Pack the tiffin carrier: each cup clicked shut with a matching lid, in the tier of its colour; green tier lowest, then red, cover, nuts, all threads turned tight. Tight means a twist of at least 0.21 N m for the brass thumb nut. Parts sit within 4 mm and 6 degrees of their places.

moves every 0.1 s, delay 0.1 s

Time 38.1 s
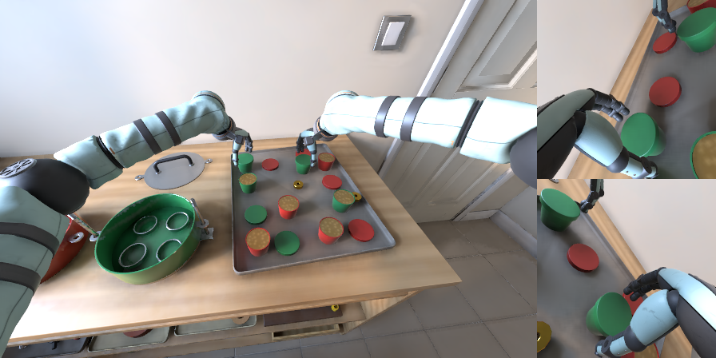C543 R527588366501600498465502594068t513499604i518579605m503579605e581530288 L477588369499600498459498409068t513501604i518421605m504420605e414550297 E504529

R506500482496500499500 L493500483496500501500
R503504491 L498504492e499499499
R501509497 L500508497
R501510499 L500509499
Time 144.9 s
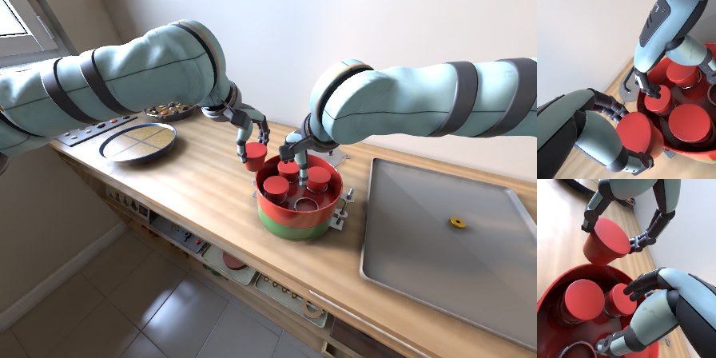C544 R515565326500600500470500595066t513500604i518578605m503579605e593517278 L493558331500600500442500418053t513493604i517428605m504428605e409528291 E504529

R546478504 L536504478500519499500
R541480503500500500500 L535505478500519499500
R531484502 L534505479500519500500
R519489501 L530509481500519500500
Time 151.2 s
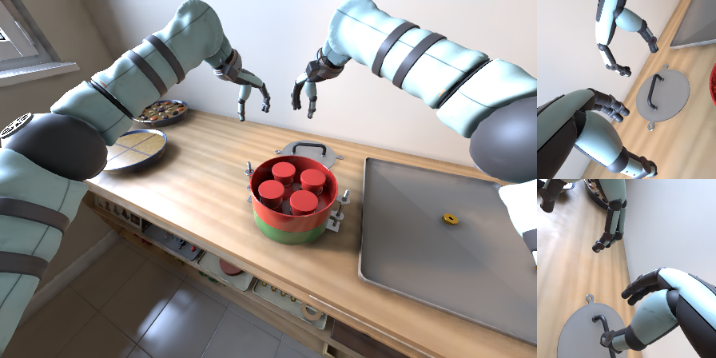C543 R522554373500600501454499589049t513508604i518571605m504570605e567528292 L489553370500600501426500433066t513500604i518421605m503421605e429535298 E504529

B539542436
B539542436
B536538441
B530532450
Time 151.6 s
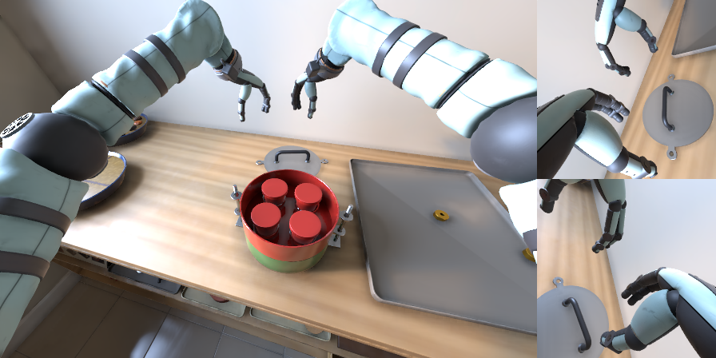C544 R522554373500600500454500589049t513508604i518571605m504570605e569528289 L489554370500600500426500433066t513500604i518421605m503421605e431534295 E504529

B522524463
B512514480
hold
hold
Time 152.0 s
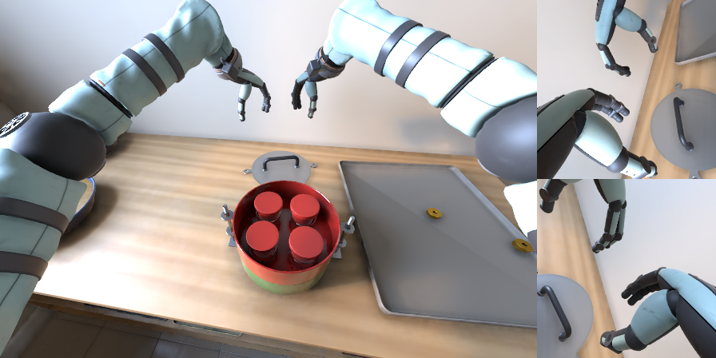C544 R522554372500600500454500589049t513508604i518571605m504570605e570527288 L490554369500600500426500433066t513500604i518421605m503421605e431534297 E504529

hold
hold
hold
hold
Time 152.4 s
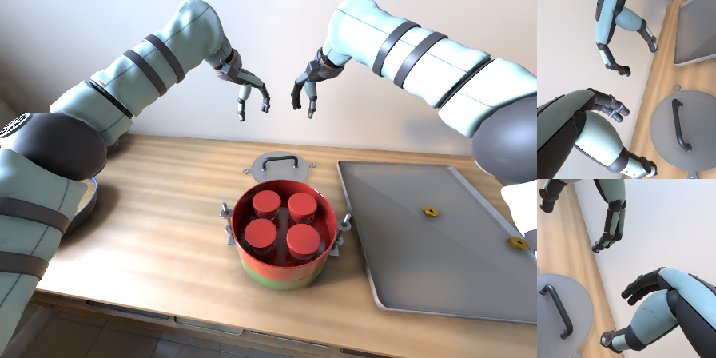C543 R522554373500600500454500589049t513508604i518571605m504570605e569528290 L489554370500600500426500433066t513500604i518421605m503421605e430534300 E504529

hold
hold
hold
hold
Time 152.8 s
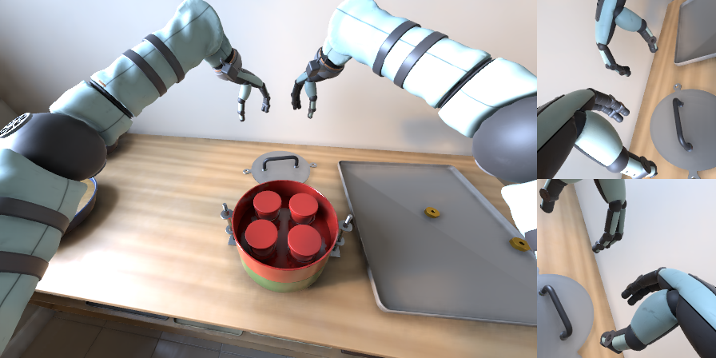C544 R522554373500600500454500589049t513508604i518571605m504570605e569528290 L489554370500600500426500433066t513500604i518421605m503421605e430534299 E504529

R500511498500498500500 L502511498500495500500t500495500i500506500m500505500
R499525498500496500500 L505525498500490500500
R500537498500494500500 L508536498500486500500t500495500i500506500m500505500
R500543498500493500500 L509543498500483500500t500498500i500501500m500501500
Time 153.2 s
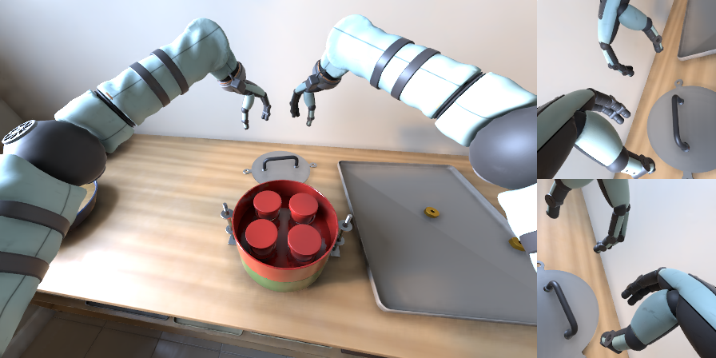C544 R522561373500600500450500587049t513508604i518571605m504570605e571531291 L491562370500600500433500426058t513496604i518426605m503425605e429537300 E504529

R500546498500493500500 L509546497500482500500t500495500i500504500m500502500
R500546498500493500500 L508544497500483500500t500498500i500502500m500502500
R500537497500494500500 L506536497501486500500t500496500i500503500
R500525497500496501500 L503526497501489500500t500490500i500507500m500504500
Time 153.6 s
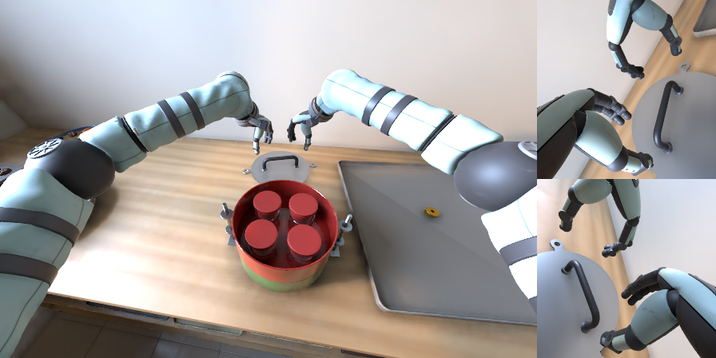C544 R522582372501600500442500581049t513508604i518571605m504570605e574542292 L494581369500600500455500411052t513493604i518430605m503428605e427544300 E504529

R500512498 L501513498500494500500t500499500i500499500m500501500
R499502498500499500500 Lt500502500
Li500496500
R500498498
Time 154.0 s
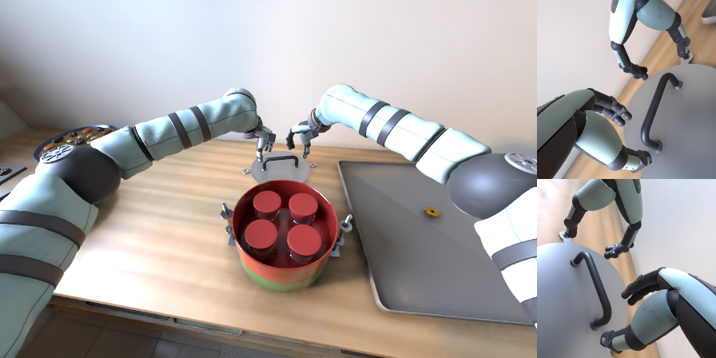C544 R521587372500600500439500579049t513508604i518571605m504570605e575547292 L495587369500600500462500408048t513490605i518430605m503429605e428547300 E504529

hold
hold
L499498499
hold
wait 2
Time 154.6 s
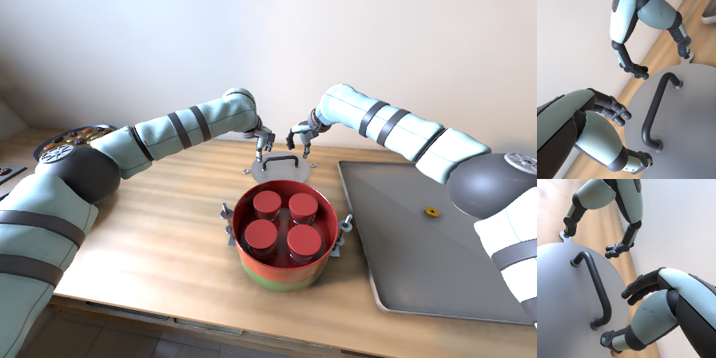C544 R521587372500600500439500579049t513508604i518571605m504570605e575547292 L495587369500600500461500408050t513492604i518429605m503429605e428547300 E504529

R499506499t500505500i500495500m500495500 L500506499t500495500i500505500m500505500
R499513499e495506501 L500513499
R499517499t500505500i500495500m500495500 L499517499t500495500i500505500m500505500
R500517498t500504500i500495500m500495500 L500517498t500496500i500505500m500505500
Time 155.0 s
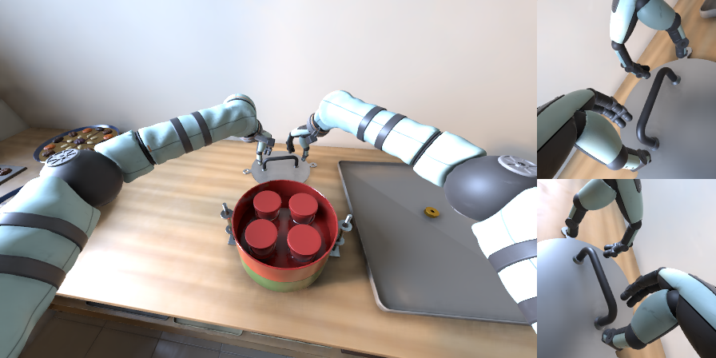C544 R521591373500600500439500579041t513512604i518566605m504566605e575548292 L495591369500600500461500408042t513488605i518433605m503433605e428549300 E504529

R500516498t500504500i500495500m500495500 L500516498t500496500i500505500m500505500
R500513498t500504500i500495500m500495500 L500513498t500496500i500505500m500505500
R500507498t500504500i500495500m500495500 L500507498t500496500i500505500m500505500
Rt500504500i500495500m500495500 Lt500496500i500505500m500505500
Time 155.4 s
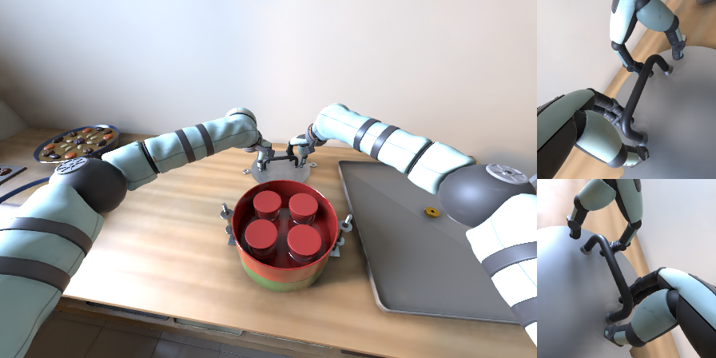C544 R521598372500600500439500579031t513516604i518561605m504560605e575552292 L494598369500600500461500408032t513483605i518439605m504439605e427553300 E504529

Rt500504500i500495500m500495500 Lt500496500i500505500m500505500
Rt500504500i500495500m500495500 Lt500495500i500505500m500505500
Rt500504500i500495500m500495500 Lt500495500i500505500m500505500
Rt500505500i500495500m500495500 Lt500495500i500505500m500505500
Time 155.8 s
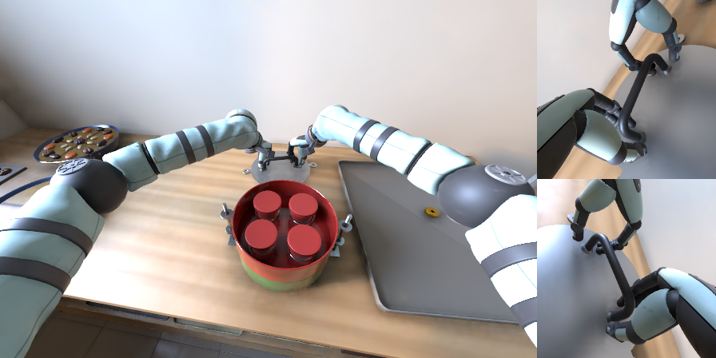C544 R521598373500600500439500579020t513521605i518554605m504554605e575552292 L495598369500600500461500408020t513478605i518446605m504445605e427553300 E504529

Rt499505500i500495500m500495500 Lt500495500i500505500m500505500
Rt499505500i500495500m500494500 L500498499t500495500i500505500m500505500
Rt500505500i500494500m500494500 Lt500495500i500505500m500505500
Rt500505500i500494500m500494500 Lt500495500i500501500m500505500
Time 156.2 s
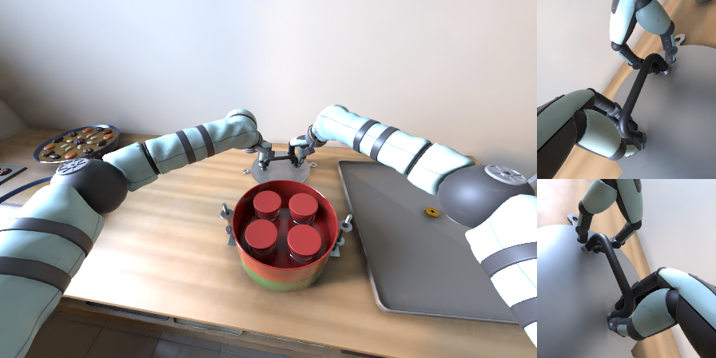C544 R521599372500600500439500579009t512527605i518548606m504548606e575552292 L495598369500600500461500408009t513473605i518451606m504451606e427553300 E504529

Rt500502500i500497500m500498499 Lt500499500m500506500
Rt501508497i500495497m500497497 Lt500495498i500505498m500501499
Rt502516494i499491495m500496497 Lt501488496i499510497m500502498
R500496498 L500496499t501484494i499512496m500503497
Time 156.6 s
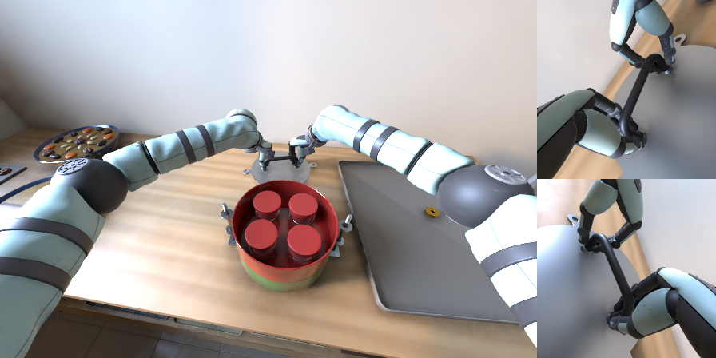C544 R521599372500600500439500579005t513528605i518546605m503545605e575552292 L495598369500600500461500408006t513471605i518452605m503454606e428553300 E504529

R500484498500501500500i499491497m500495498 L500485499
R500471497500502500500 L499471499500502500500m500504498e503485501
R500460496501503500500t501515495i499489496m501494498 L499461498500503500500t501484494i499512495m501505498
R500454495501503500500t501517493i499488494m501494497 L500455498500503500500t502483493i499513494
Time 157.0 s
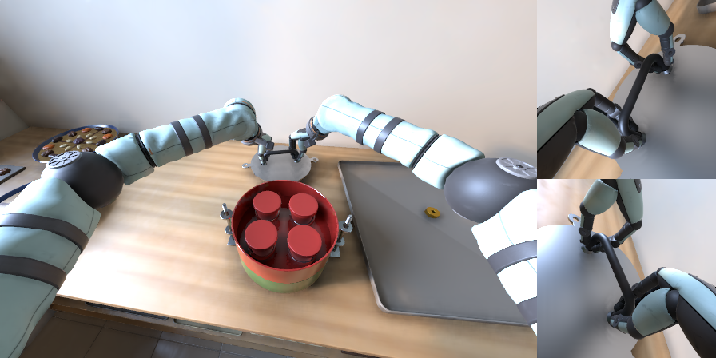C544 R521591372500600500441500581004t513529604i518546606m503545605e575549291 L494591369500600500460500408004t513470604i518452606m503455605e427550300 E504529

R500453492500503500500t501520492i499487494m501493497 L499454496500503500500t502481492i499515494m501506497
R500457488500504500500 L499456491500503500500t502480492
R500464477500504500500e513477493 L499463481500504500500
R500471466500503500500e522478489 L499471470500504500500
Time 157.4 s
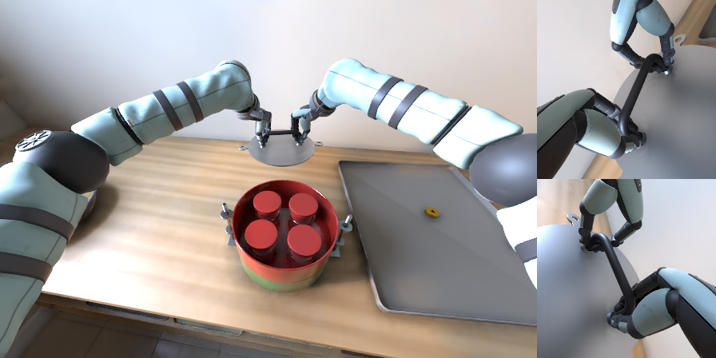C544 R521572368500600500445500584003t513529604i517545605m504545606e577539290 L494572367500600500455500410004t513470604i516453606m504455605e427541299 E504529

R499479458500503500500e525482487 L499480461500503500500
R499486455499503500500e525484485 L498487457500503500500
R499489454499503500500e522487486 L498489457500503500500
R499490454499503500500e520489486 L498490458499503500500
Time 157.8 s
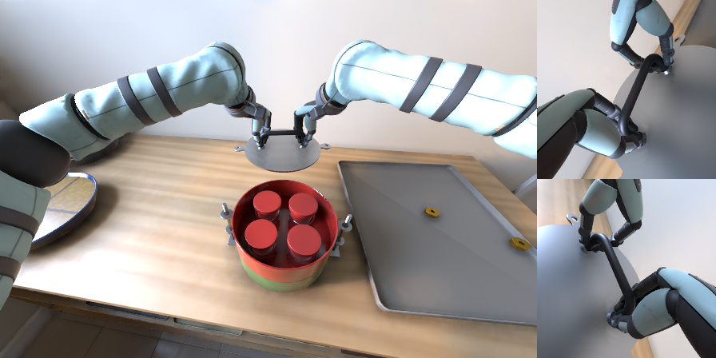C544 R521565351500600501449500586003t513529604i517546605m504545606e588529284 L494565351500600501451501413004t513470604i516452606m504455605e418535297 E504529

R499490454499503500500e518486485 L499490458499503500500
R499489454499503500500 L499490457499503500500
R499489454499503500500 L498490456499503500500
R499489454499503500500 L498489457499503500500
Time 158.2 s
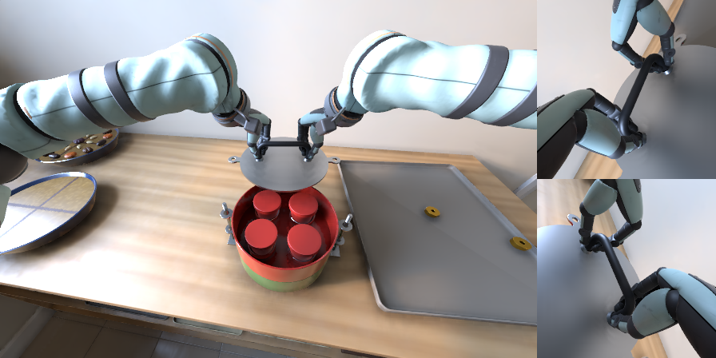C544 R520561331500600501454500589003t513530604i517546605m504546606e597522277 L493561332501600501447501415004t513470604i516453606m504454605e411530292 E504529

R499490454499503500500 L498490457499503501500
R499490454499503500500 L499490457499503501500
R499491454499503500500 L499490457500504500500
R499493456499503500500 L498493459500503500500
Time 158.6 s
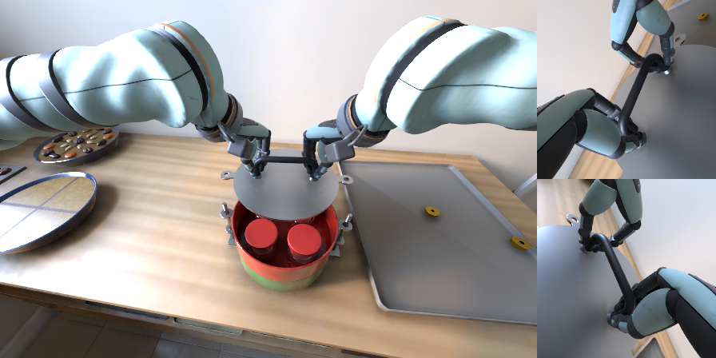C544 R520557312500600501458499591003t513530604i517546605m504546606e601516270 L493557314500600501443501418004t513470604i516452606m504455605e406524288 E504529

R499503467 L499504470499503500500
R499512480499502499500 L499513483499503500500
R500511491 L499511493
hold
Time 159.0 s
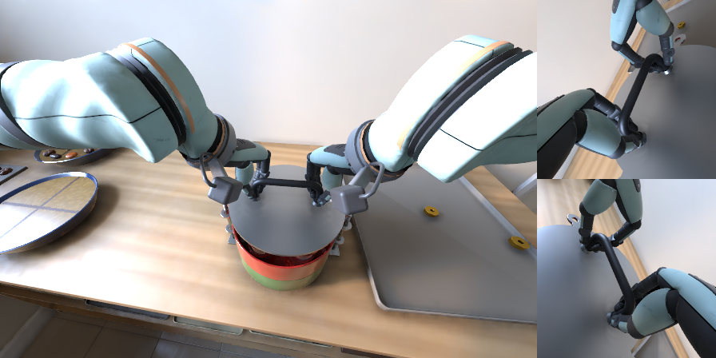C544 R519560300500600500461500592003t513530604i517546605m504546606e602512267 L493560304500600501439501421004t513470604i516452606m504454605e404522287 E504529

R500499498500500500500 Lt501481492i500516493
hold
L500499498
R500499499
